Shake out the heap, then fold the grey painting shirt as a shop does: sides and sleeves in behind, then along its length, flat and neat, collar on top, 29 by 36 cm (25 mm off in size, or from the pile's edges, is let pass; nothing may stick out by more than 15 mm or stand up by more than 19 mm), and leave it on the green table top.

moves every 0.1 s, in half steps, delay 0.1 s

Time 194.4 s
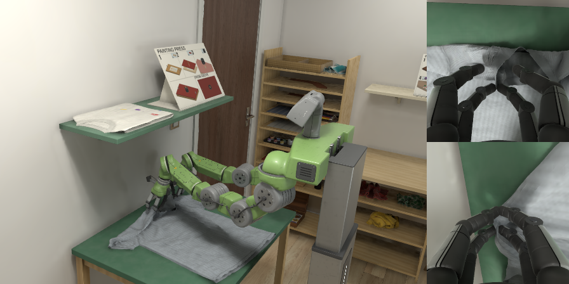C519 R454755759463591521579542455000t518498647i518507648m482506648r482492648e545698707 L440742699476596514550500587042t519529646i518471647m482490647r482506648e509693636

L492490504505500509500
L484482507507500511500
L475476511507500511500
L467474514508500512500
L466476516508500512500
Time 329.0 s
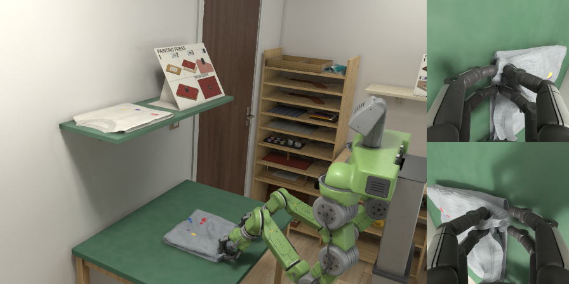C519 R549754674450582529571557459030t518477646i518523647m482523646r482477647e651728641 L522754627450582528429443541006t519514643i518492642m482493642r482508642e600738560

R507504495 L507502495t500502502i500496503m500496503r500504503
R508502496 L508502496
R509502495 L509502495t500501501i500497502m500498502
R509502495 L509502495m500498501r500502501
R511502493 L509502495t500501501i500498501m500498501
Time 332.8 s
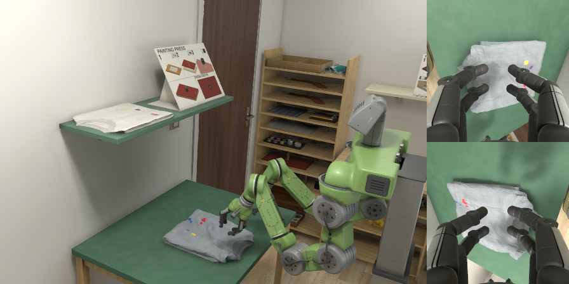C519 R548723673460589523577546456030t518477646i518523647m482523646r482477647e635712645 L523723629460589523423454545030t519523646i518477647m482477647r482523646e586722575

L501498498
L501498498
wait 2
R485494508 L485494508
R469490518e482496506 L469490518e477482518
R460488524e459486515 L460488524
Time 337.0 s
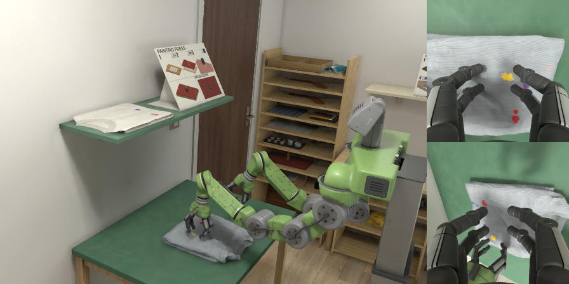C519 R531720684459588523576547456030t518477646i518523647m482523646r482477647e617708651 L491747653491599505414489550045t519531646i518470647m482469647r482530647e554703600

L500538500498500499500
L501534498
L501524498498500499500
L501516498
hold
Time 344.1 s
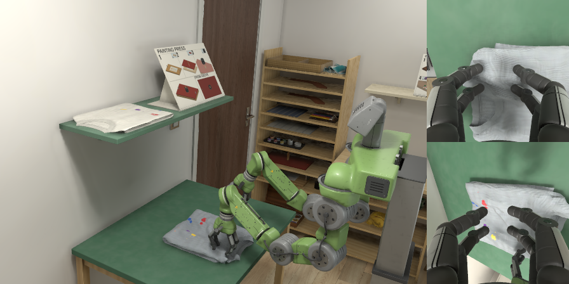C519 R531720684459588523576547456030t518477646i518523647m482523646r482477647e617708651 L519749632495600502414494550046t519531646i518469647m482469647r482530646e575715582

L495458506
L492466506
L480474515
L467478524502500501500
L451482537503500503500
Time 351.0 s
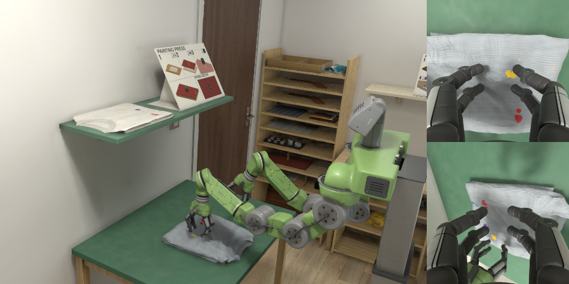C519 R531720684459588523576547456030t518477646i518523647m482523646r482477647e617708651 L492743652494600503414494550044t519530646i518470646m482469647r482531647e553697601

L469514528502500504500
L479518516502500504500
L491520508
L499524502
L501530498
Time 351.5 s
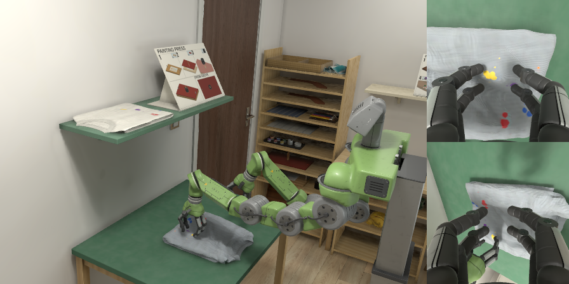C519 R531720684459588523576547456030t518477646i518523647m482523646r482477647e617708651 L484748659493600504414492550044t519530646i518470646m482469647r482531647e547690606

L501532498
L500530500
L501526498
L503520497
L503512497
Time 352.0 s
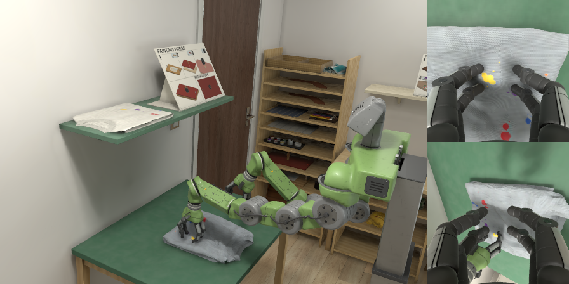C519 R531720684459588523576547456030t518477646i518523647m482523646r482477647e617708651 L484756659493600504414492550044t519530646i518470646m482470646r482531647e547691606

Li500499501
Li500498501
hold
L503500497
L504488495
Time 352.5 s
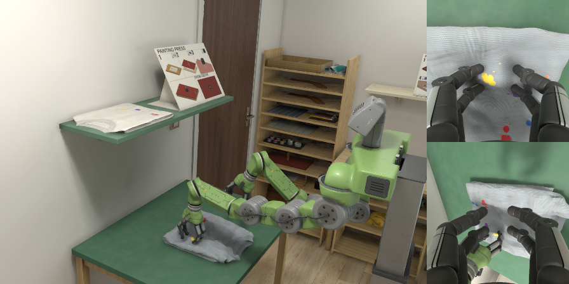C519 R531720684459588523576547456030t518477646i518523647m482523646r482477647e617708651 L484757659493600504414492550044t519530646i518470646m482470646r482531647e547691606

L505474494i500497502
L507460495
L508456494
L509462492i500501499
L516476484i500502499
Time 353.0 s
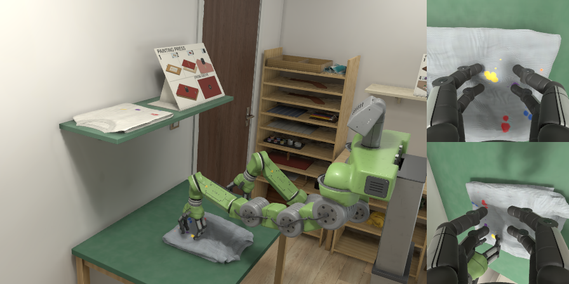C519 R531720684459588523576547456030t518477646i518523647m482523646r482477647e617708651 L485749658492600504414491550047t519530646i518467648m482470647r482531647e548692605

L529488472498500496500
L538496464497500495500
L539498462495500493500e518532481
L531504472e512526486
L517510483498500496500e504514493
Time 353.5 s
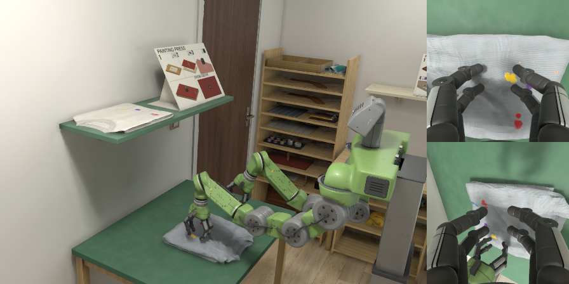C519 R531720684459588523576547456030t518477646i518523647m482523646r482477647e617708651 L493747651496600502414495550045t519530646i518469647m482470647r482531647e553700600

L508518494
L504528495
L504534495
L504534495
L504530498
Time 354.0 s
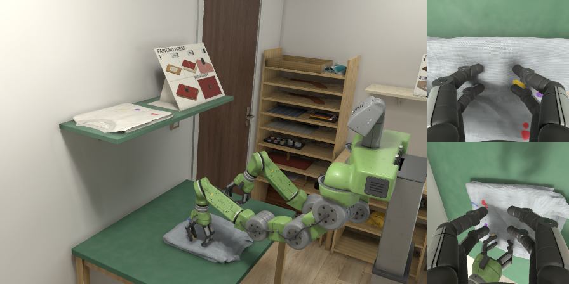C519 R531720684459588523576547456030t518477646i518523647m482523646r482477647e617708651 L494755649497600502414497550045t519530646i518469647m482470647r482531647e554704599

L504524498
L501514498
L503510497
hold
R500500500 Lt499500501
L503502497
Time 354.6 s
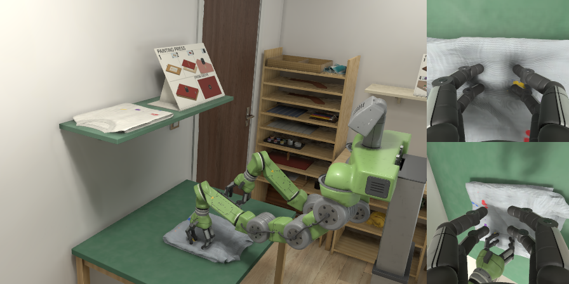C519 R531720684459588523576547456030t518477646i518523647m482523646r482477647e617708651 L494757650497600502414496550044t519530646i518470646m482470646r482530647e554705599

L503490497i500499501
L505476497t500501500
L507460495
L509454495i500499500
L509460495
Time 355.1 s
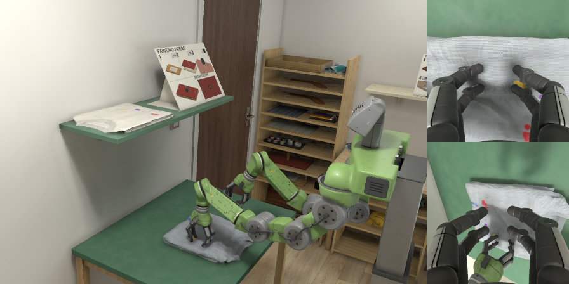C519 R530720684459588523576547456030t518477646i518523647m482523646r482477647e617708651 L495751649497600502414496550046t518531647i518469647m482469647r482531647e555703598

L518472491t500499500i500500499
L531488484
L545496477
L558500471
L560498469
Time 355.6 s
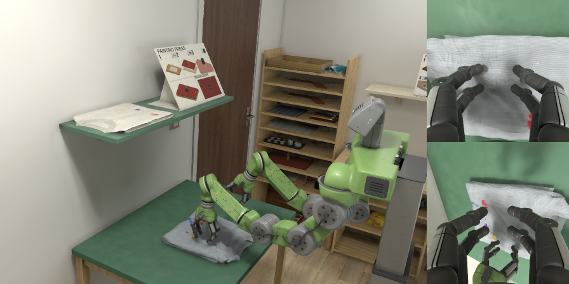C519 R531720684459588523576547456030t518477646i518523647m482523646r482477647e617708651 L502747645496600502414496550045t518530647i518469646m482469647r482531647e562707594

L552498475
L534502484
L518512491
L507520495
L504528498
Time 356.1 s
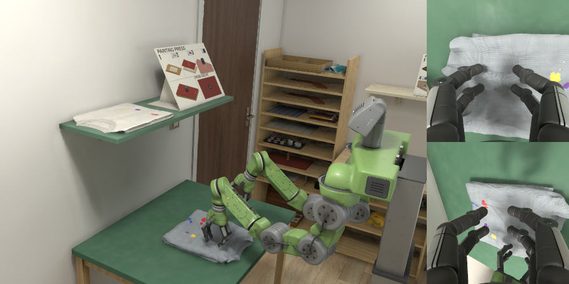C519 R531720684459588523576547456030t518477646i518523647m482523646r482477647e617708651 L512748641496600502414496550045t518530647i518469646m482469647r482531647e568711590

L504534498
L504534498
L503530497
L503522497
L501514498i500500501
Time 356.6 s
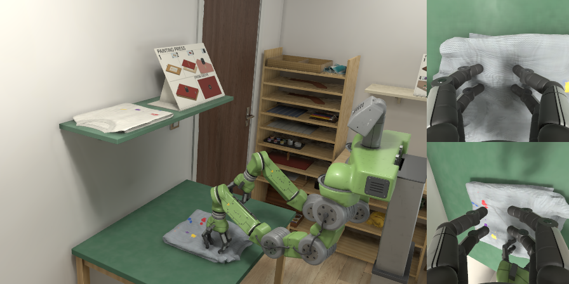C519 R531720684459588523576547456030t518477646i518523647m482523646r482477647e617708651 L512757641497600502414496550045t518530647i518470646m482469647r482530647e569715589

hold
hold
L503506497
L503502497500500500500t501501499
L503492497502500501500
L503480497503500505500
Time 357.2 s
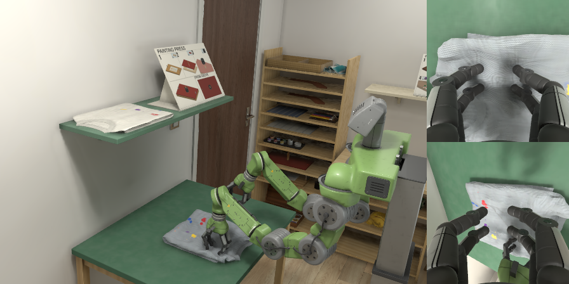C519 R531720684459588523576547456030t518477646i518523647m482523646r482477647e617708651 L512757641496600502414496550044t518530646i518470647m482469647r482530647e569716589

L501464496503500505500
L503454497503500505500
L501450496503500505500t500500501
L501450496505500507500
L498446496505500509500
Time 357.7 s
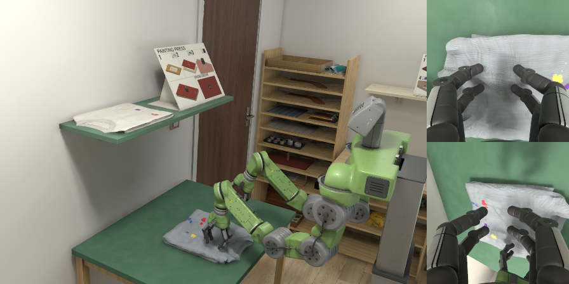C519 R531720684459588523576547456030t518477646i518523647m482523646r482477647e617708651 L512747640491599505414490550046t519531646i518469647m482469647r482530647e570713588

L493442496505500512500
L490440497507500514500
Re499502502 L485436496508500512500e501476496
L485436496508500512500
L485440496507500514500
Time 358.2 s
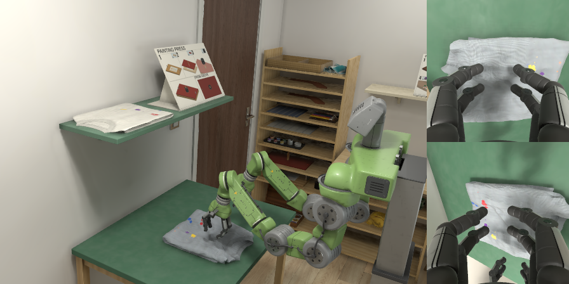C519 R531720684459588523576547456030t518477646i518523647m482523646r482477647e617708651 L509731640480597512416477549045t519531647i518469647m482469647r482530647e571708587

L485448496507500514500
L487454497507500514500
L493470496508500512500
L497482497507500511500
hold
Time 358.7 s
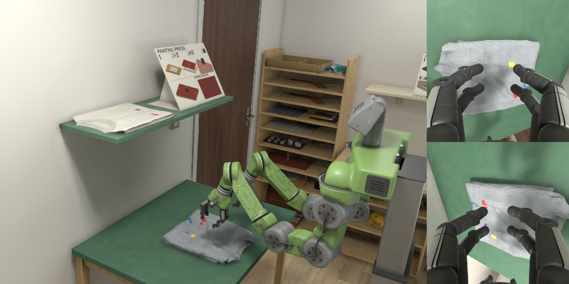C519 R531720684459588523576547456030t518477646i518523647m482523646r482477647e617709651 L505721639470594517419465547045t519531647i518469647m482469647r482530647e571707586

hold
hold
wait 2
L504498498
hold
L503498497
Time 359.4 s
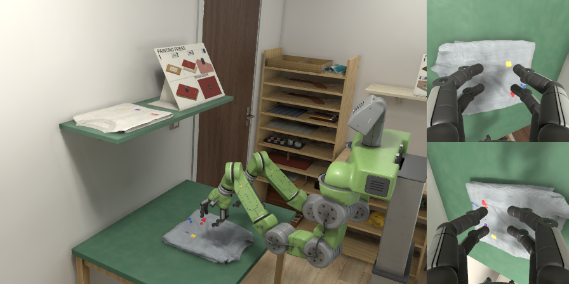C519 R531720684459588523576547456030t518477646i518523647m482523646r482477647e617709651 L505720639467593519420463547045t519531647i518469647m482469647r482530647e571708586

hold
L501498498
R504498498 L505498497
R521496494 L517496486503500503500
R539494488 L529494472503500505500
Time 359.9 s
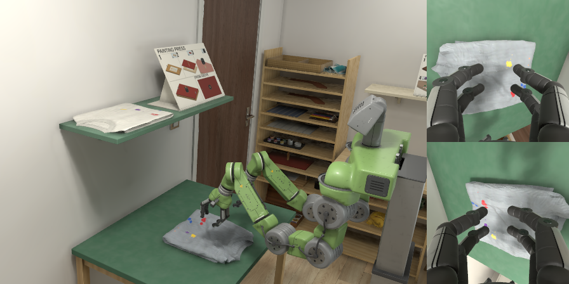C519 R532720683459588523576547456030t518477646i518523647m482523646r482477647e618709651 L506720638467592519420462546045t519531647i518469647m482469647r482530647e572709585

R550492484 L538492464502500507500
R547492484 L537492465503500505500
R529496490 L522496480
R510498498 L506498492
hold
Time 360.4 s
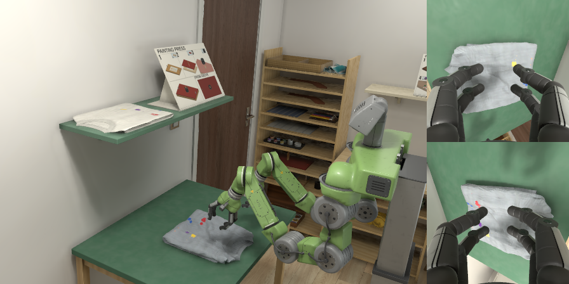C519 R541718681459588524576548456030t518477646i518523647m482523646r482477647e625710649 L513718631463591521422457545045t519531647i518469647m482469647r482530647e578712579

hold
hold
L504498498
R505498497
R505498497 L504498498
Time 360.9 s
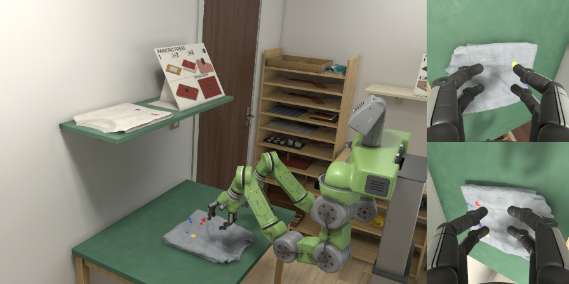C519 R541718681459588523576547456030t518477646i518523647m482523646r482477647e625710649 L513718632464591521422458545045t519531647i518469647m482469647r482530647e578712579

hold
R501498498
hold
hold
R522496492e499502502 L517496486502500504500e518502484
R541494488 L531494472503500505500
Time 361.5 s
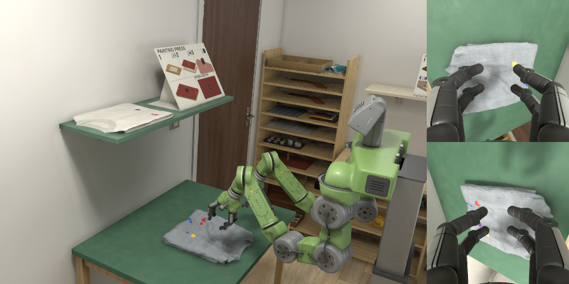C519 R541718681459588523577547456030t518477646i518523647m482523646r482477647e625710649 L513718631463591521422458545045t519531647i518469647m482469647r482530647e579712579

R550492484 L539494462503500505500
R547492484e519504495 L537492465503500505500e537508465
R529494490e507508498 L522496480502500504500e525500476
R510500498
hold
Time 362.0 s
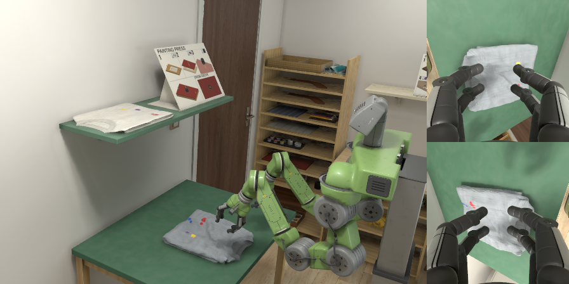C519 R551717678459588524576548456030t518477646i518523647m482523646r482477647e631714647 L521717624459588524424453544045t519531647i518469647m482469647r482530647e588714571

L500500500
hold
Lt499502500i500497500m500498500r500503500
R493502502498500496500 Lt499508500i500492500m500492500r500508500
R480508509495500493500 Lt500512500i500488500m500488500r500512500
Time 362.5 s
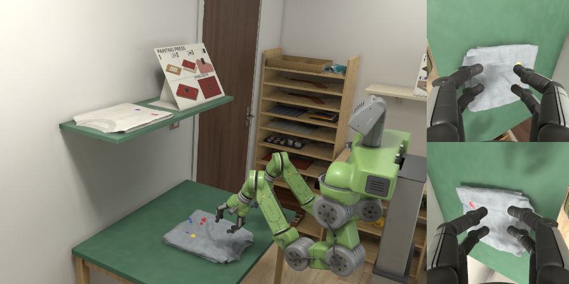C519 R550717678460589523577546456030t518477646i518523647m482523646r482477647e630713647 L521717624459588524424453544051t518534647i518467647m482467647r482533647e588714571

R462516518495500491500
R447522523495500491500
R432528529495500493500
R425532534495500493500
R418536536495500493500
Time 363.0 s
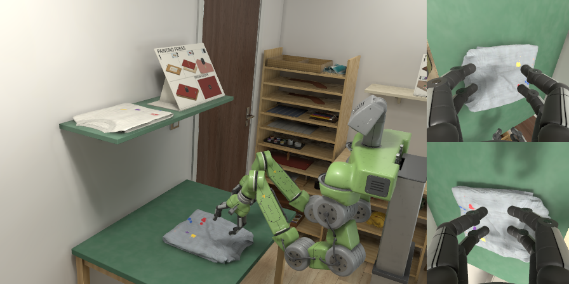C519 R535724685468593518581537454030t518477646i518523647m482523646r482477647e616709653 L520717624459588524424453544069t519543647i518458647m482458647r482542647e588714571

R415538536495500493500
R417540537495500493500
R421542536497500495500
R429540532497500495500
R439538527497500495500
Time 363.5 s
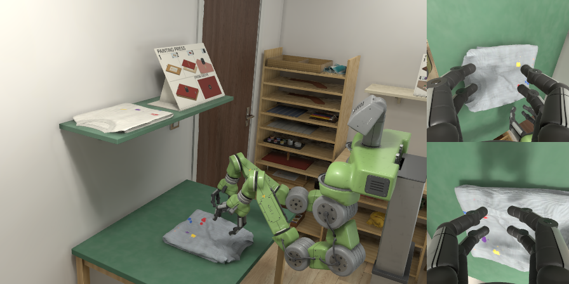C519 R514735694476596514583527452030t518477646i518523647m482523646r482477647e597703661 L520717624459588523424453544069t519543647i518457647m482458647r482542647e588714571

R448536525497500495500
R455536523497500495500
R465536517497500495500
R474536512497500495500
R486534507497500497500
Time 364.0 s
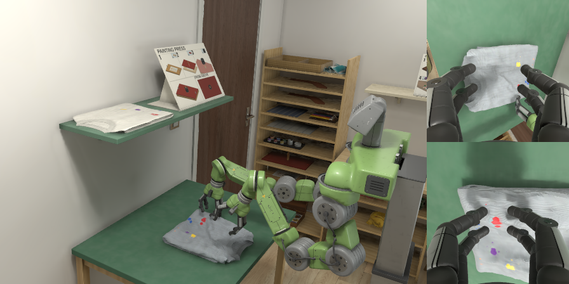C519 R503745699483598510585520451030t518477646i518523647m482523646r482477647e587694665 L520717624459588524424453544069t519543647i518457647m482458647r482542647e588714571

R496532502
R502534501
R503534500
R501530498
R501526498
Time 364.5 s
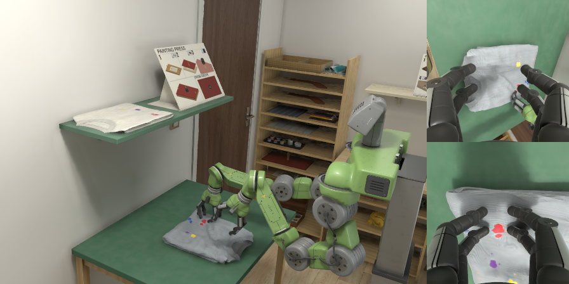C519 R502755700484598509585519451030t518477646i518523646m482523646r482477647e585694666 L520717624459588524424453544069t519543647i518457647m482458647r482542647e588714571

R500518500
R503514500
hold
Ri500501501
Rm500501501
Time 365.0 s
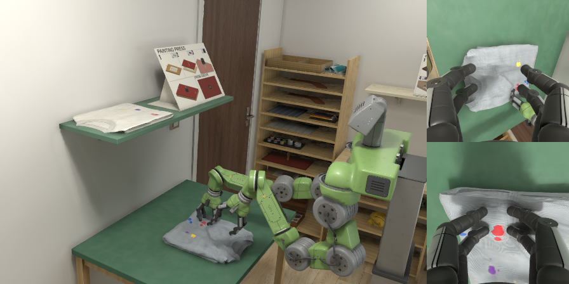C519 R502757700483598510585519451029t518477646i518522646m482522646r482477647e585694667 L521717624459588524424453544069t519543647i518457647m482458647r482542647e588714571

R501504498i500502501
R504496498
R505484497m500501501
R508468496i500502501
R508456496
R509458495i500501500
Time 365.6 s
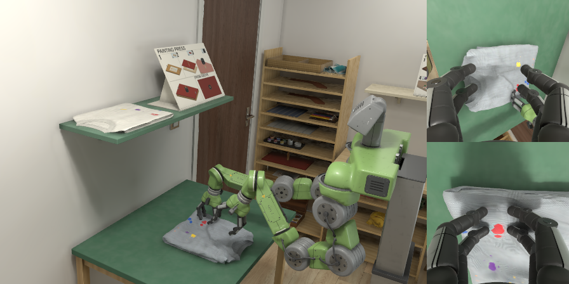C519 R502752699483598510585519451031t518477646i518523647m482523647r482477647e586695666 L520717624459588524424453544069t519543647i518457647m482458647r482542647e588714571

R512468492i500499500
R522482487498500496500
R530492483496500492500
R538498477495500491500
R545500475493500489500
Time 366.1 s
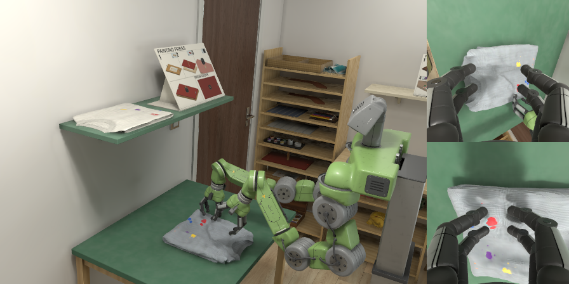C519 R506747697486599508585517451030t518477646i518523647m482523647r482477647e588696665 L520717624459588524424453544069t519543647i518457647m482458647r482542647e588714571

R540498476493500489500
R531498482495500491500
R520506488495500493500
R512514495
R506524499 L503502500
